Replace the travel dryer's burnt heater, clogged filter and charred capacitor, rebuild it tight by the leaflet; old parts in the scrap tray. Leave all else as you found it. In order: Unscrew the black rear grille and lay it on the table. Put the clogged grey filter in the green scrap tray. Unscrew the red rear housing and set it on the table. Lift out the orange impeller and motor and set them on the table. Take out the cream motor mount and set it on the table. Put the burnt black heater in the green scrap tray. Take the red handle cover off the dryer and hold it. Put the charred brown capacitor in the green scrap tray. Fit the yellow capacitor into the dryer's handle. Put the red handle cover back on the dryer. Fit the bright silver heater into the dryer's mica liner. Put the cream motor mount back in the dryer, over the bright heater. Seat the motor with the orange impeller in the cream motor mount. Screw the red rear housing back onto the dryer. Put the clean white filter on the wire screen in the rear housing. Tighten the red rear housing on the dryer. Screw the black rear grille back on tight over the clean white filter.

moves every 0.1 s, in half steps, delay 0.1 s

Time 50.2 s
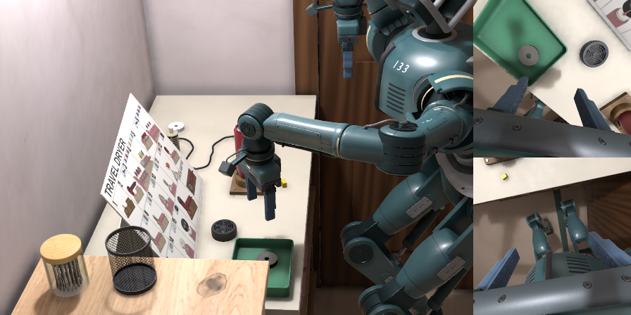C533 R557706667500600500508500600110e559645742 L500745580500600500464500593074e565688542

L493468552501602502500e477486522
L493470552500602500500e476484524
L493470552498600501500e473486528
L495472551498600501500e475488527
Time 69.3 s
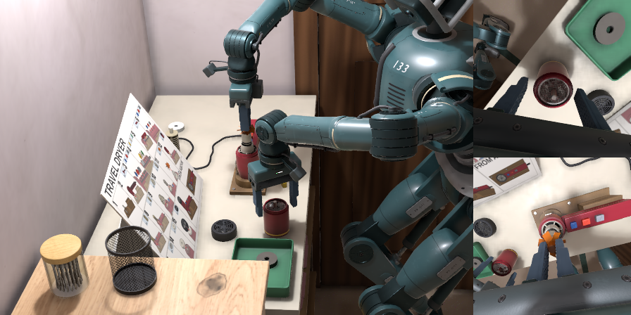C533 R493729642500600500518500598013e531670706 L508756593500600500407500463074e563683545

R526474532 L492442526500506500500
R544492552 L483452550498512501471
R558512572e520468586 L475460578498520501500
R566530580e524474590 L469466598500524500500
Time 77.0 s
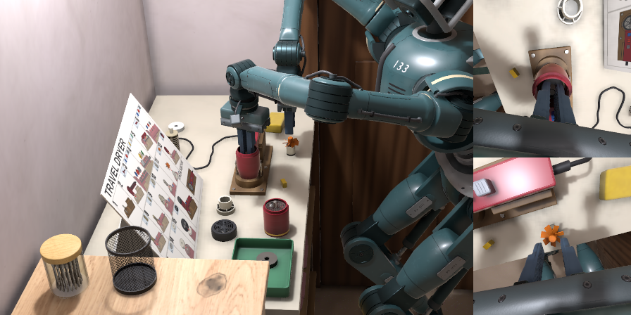C533 R521753675500600500518500598027e537665740 L492749641500600500410500544009e537682581

L500446500e511472506
R500498500500502500515 L500436500
R495486498500510500500e507488497 L500428500
R488472497500520500520 L500426500
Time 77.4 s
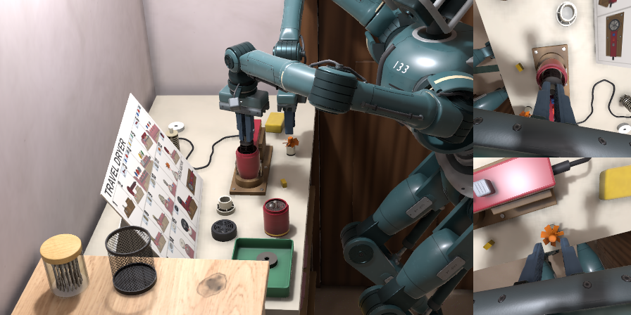C533 R521752674500600500519500598032e537665740 L492737641500600500410500544009e539677582

R481468493500532500500 L501434497
R474468492500544500500 L501444493
R469472490500554500500 L498464472
R466474489500562500500 L498484448
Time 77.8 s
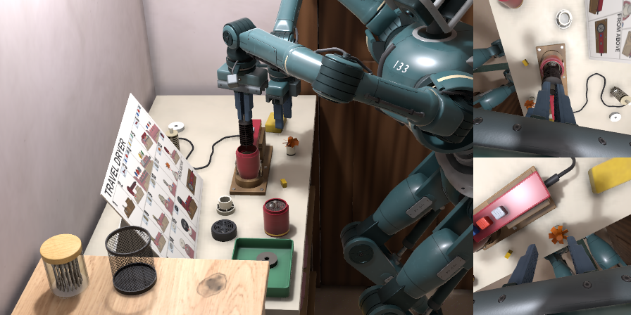C533 R516745673500600500546500589047e539661738 L492723640500600500410500544009e541671583

R461476487501568502500 L498498419
R458480486501570502500 L497508400
R458484486500572500500 L497514389
R461490487500570500500e491504476 L498518391
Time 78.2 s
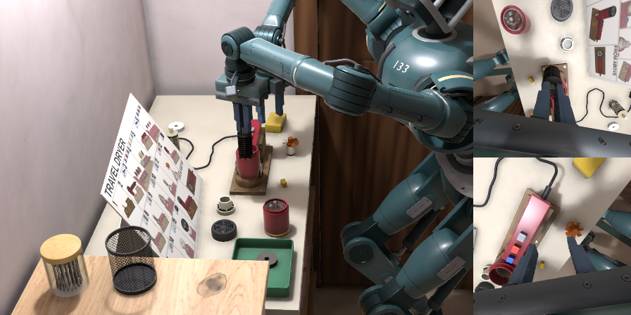C533 R507740670500600500584500554047e540658733 L492723621500600500410500544009e546672571

R462496489501566502500e488508479 L498522391
R466502489500558500500e493504475 L498524391
R472506491500550500500e495502476 L499526388
R475510494499542503500 L498526386
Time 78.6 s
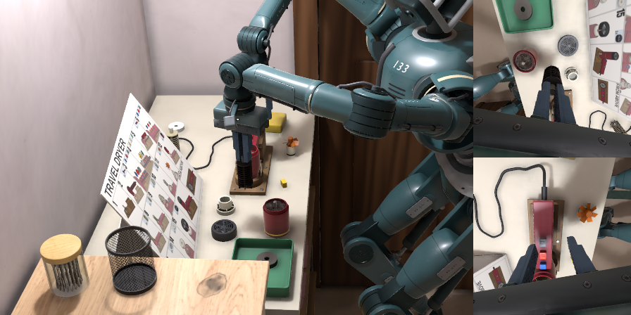C533 R500740668501600500600499509047e538659727 L491728596500600500410500544009e553677557

R482516495499530503500 L496526392
R489520496500520500500 L498528391
R495512498500510500500 L497530389499500503500e530520466
L496530392e527518472
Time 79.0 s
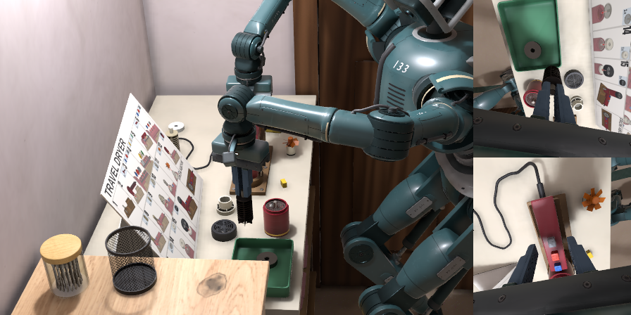C533 R496743667500600500599500488047e537660723 L491734572501600500410501544009e561684547

R500500500 L498530395
L497532404
L498526424
L499522445
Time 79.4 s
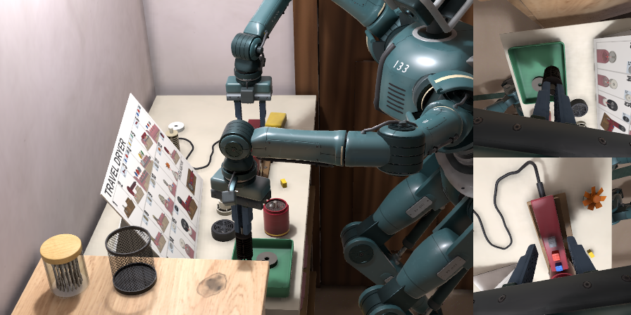C533 R496743667500600500599500487047e537660723 L491740552500600501410500544009e566688541

L499512474
hold
hold
L500498500
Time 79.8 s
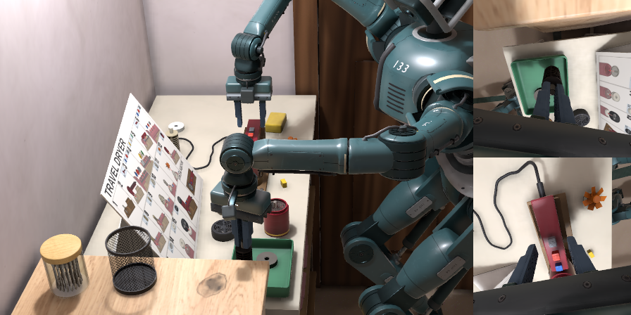C533 R496743667500600500599500487047e537660723 L491743545500600500410500544009e566690540

hold
R500510500 L502510504
R502526499 L504528509
R502538499 L504542509
R500538500 L502548504
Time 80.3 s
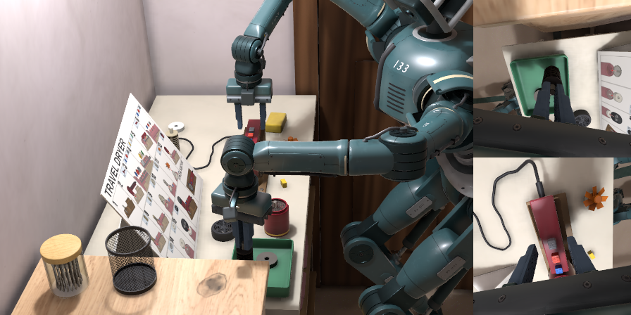C533 R496746667500600500599500487047e536661722 L491746545500600500410500544009e567691540

R500528500 L501540502
R500514500
R500502500
L500506500
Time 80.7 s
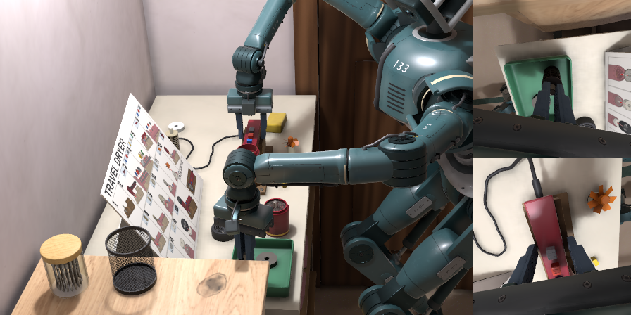C533 R496752666500600500599500487047e534663721 L491753546500600500410500544009e567694539

R500500500500500500479
R500500500
hold
hold
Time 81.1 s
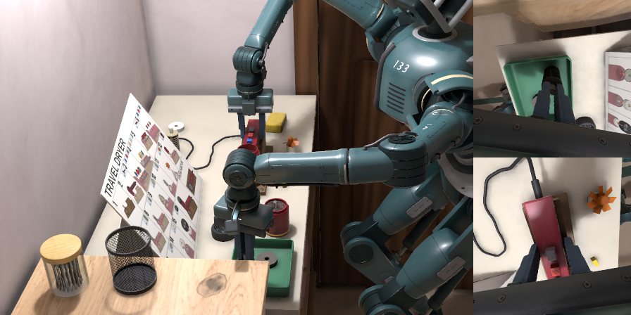C533 R496752667500600500599500487035e534663721 L491753546500600500410500544009e567694539

hold
hold
L500504500500500500510
R502500499501500497490 L500502500500500500509
hold
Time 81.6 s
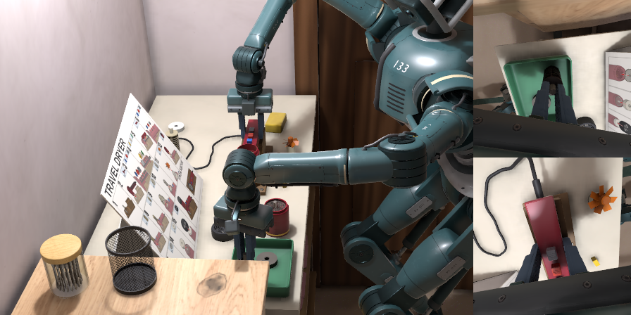C533 R496752667500600500599500487034e534663722 L491753546500600500410500544016e567694539

hold
L500486500
L500468500
L500456500
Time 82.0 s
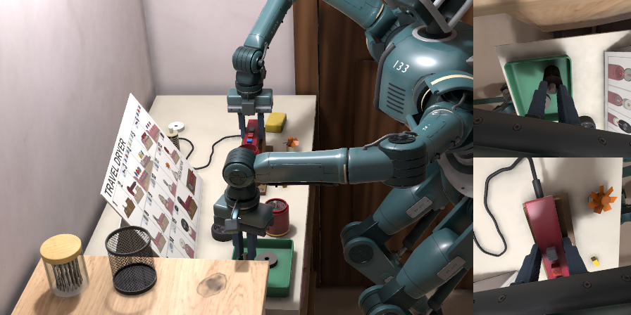C533 R496752667500600500599500487034e534663722 L491751546500600500410500544018e567694539

L500458500
L500468500
hold
hold
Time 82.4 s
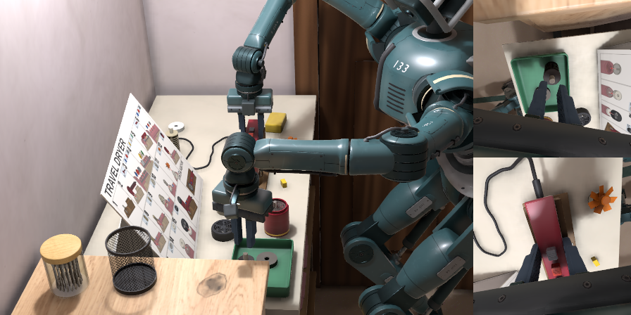C533 R496752667500600500599500487034e534663721 L491744546500600500410500544018e567691540

hold
R502490499 L502494523500498500514e498486505
R502480499 L502490552500496500500
R502460499 L505488582500494500500
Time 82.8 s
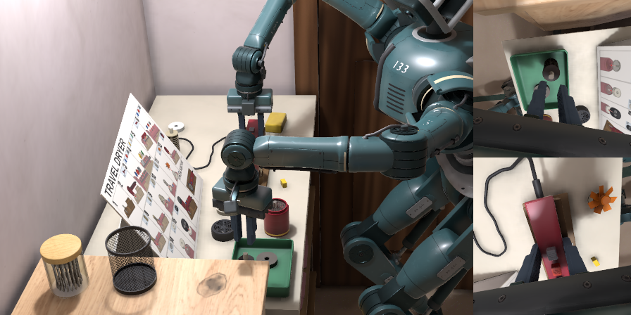C533 R496752667500600500599500487034e534663722 L491743550500600500410500543024e567690540

R498452501 L506490603500492500500
R490452516 L505492615501490497500
R480452533 L504492617502490499500
R467452557 L506494616500492500500
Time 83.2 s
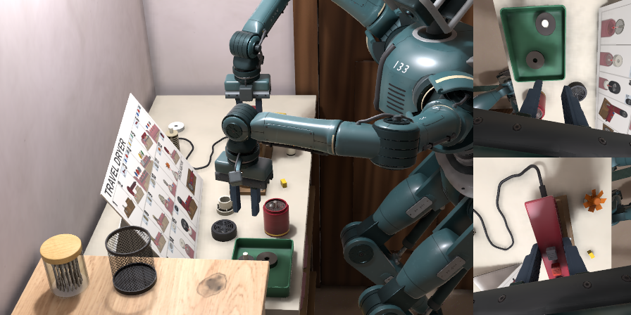C533 R495741669501600500599499488034e537661724 L492741572500600500407500537032e563686544

R456452576e506504555 L506496616502492499500e464476541
R448452588e498520567 L505496619502490499500
R446456593e495530564 L505496619500490500500
R445462594e494536558 L506498618500492500500
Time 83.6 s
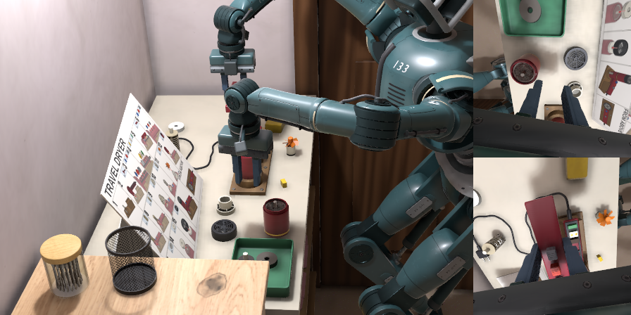C533 R487732683501600500599499488034e538662735 L493740595500600500405500531032e555681552

R445464594e494532545 L506500616501492497500
R445466596 L503500616502490499500
R444468597 L504500617502490499500
R446470593 L506500616500492500500
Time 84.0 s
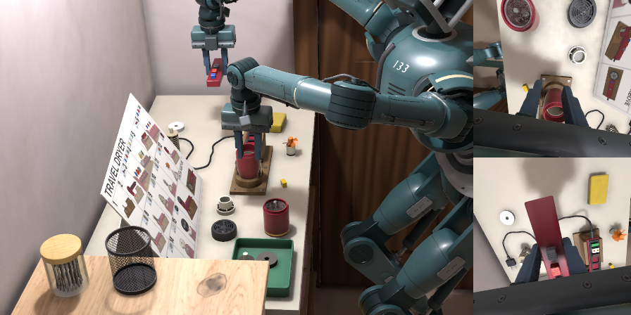C533 R473723707501600500599499488034e536668745 L494739624500600500403500524032e546678567

R449474585 L505502619500492500500
R460484570 L504506617502490499500
R474494548 L503508616502490499500
R486498522 L503510611501492502500
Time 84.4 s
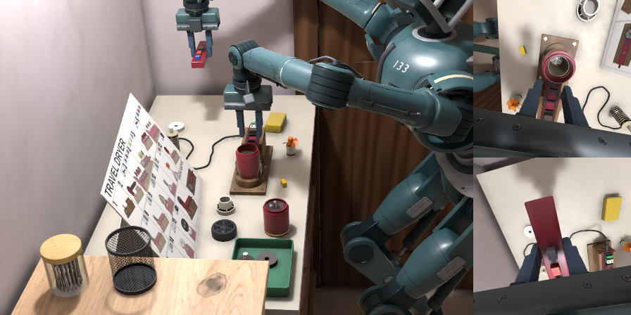C533 R463718724501600500599499488034e534672745 L495740650501600500401501517032e538677586

L504516599501492502500
R499500498 L504520575
L501522546500498500500
R500500500 L500514520500498500500
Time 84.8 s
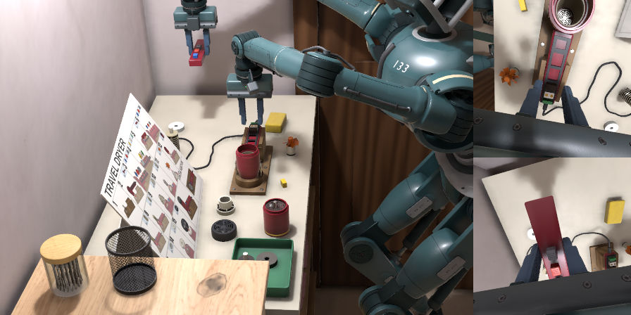C533 R462718725500600500599500488034e533673744 L496744670500600500401500512032e534679604

L500504504
hold
hold
hold
L500514500
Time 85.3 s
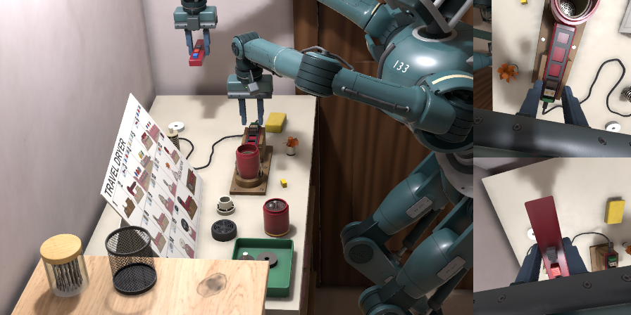C533 R462718725500600500599500488034e533673745 L496745671500600500401500511032e534680607

L500528500
L500532500
L500528500500500500483
L500518500
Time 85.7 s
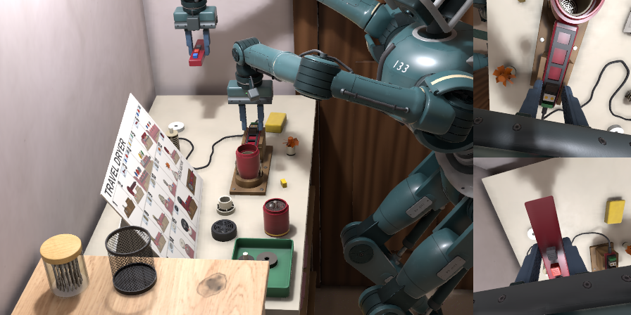C533 R462718725500600500599500488034e533673745 L496749671500600500401500512032e533682607

hold
hold
hold
hold
L500496500500500500495
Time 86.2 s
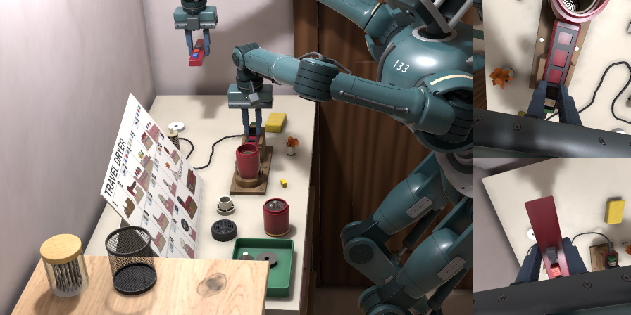C533 R462718725500600500599500488034e533673745 L496752671500600500401500512019e533683607

L500476500
L500456500
L501450493501502502500
L501454479500506500500
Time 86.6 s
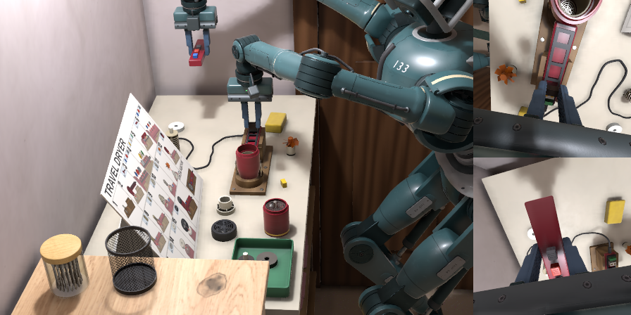C533 R462718725500600500599500488034e533673745 L496746671500600500401500512019e533681607

L503462454500512500500
L507470429500518500500
L507478406500524500500
L509488392499528498500
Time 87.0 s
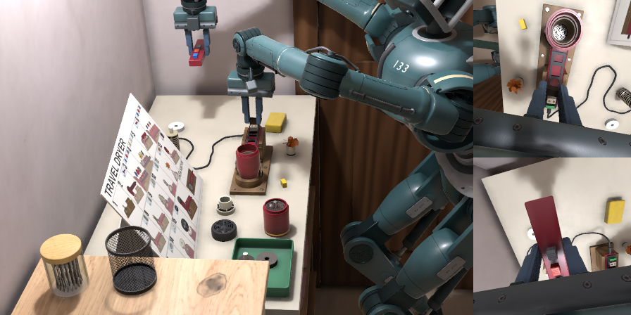C533 R462718725500600500599500488034e533673745 L497738659499600500403499522019e536676597

L509494388499530498500
L509498388500530500500
L509504388500530500500
L509508388500530500500e544510414
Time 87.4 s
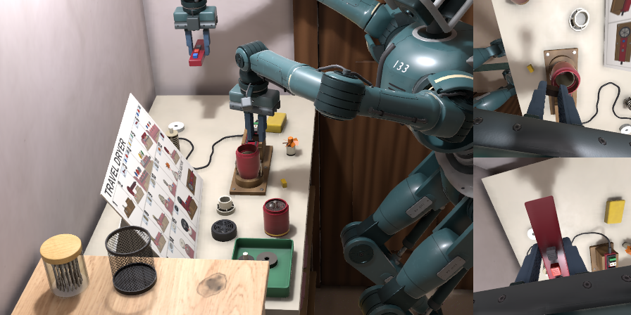C533 R462718725500600500599500488034e533673745 L499737634500600501410499544019e542677575

L508510388498530501500
L508510388498530501500
L509514388498530501500
L509516390500528500500
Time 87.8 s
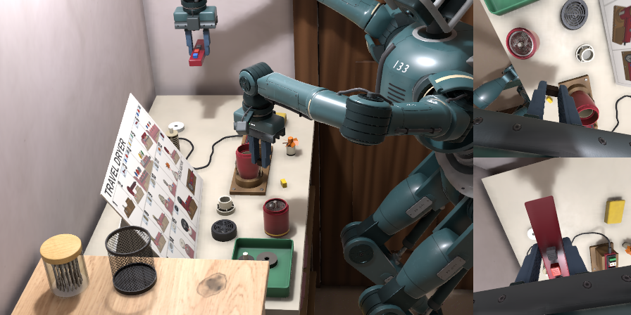C533 R462718725500600500599500488034e533673745 L501739609500600500422499563019e552680556

L509518390500528500500
L508520393498528501500
L507522391498530501500
L507524391498530501500e550526461
